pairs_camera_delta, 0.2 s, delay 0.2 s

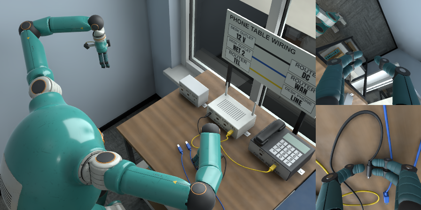R 207 252 1321, 7 64 76, -96 26 -13, 14, tips 0 -16 130, 12 15 130, -12 15 130. L -262 -216 1588, 7 66 75, -7 -75 66, 28, tips 0 23 146, 12 -22 147, -12 -22 146. Base. Camera 1175, -7 -65 -76

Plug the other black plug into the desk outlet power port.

R: position x=+0 y=+1 z=+1 rotation rx=-0.1 ry=-0.1 rz=+0.1 grip=-9 thumb thumb_x=+0 thumb_y=+3 thumb_z=+0 index index_x=+0 index_y=-7 index_z=+0 middle middle_x=+0 middle_y=-4 middle_z=+0 | L: position x=+0 y=+0 z=+0 thumb thumb_x=+0 thumb_y=+1 thumb_z=+0 index index_x=+0 index_y=-1 index_z=+0 middle middle_x=+0 middle_y=+0 middle_z=+0
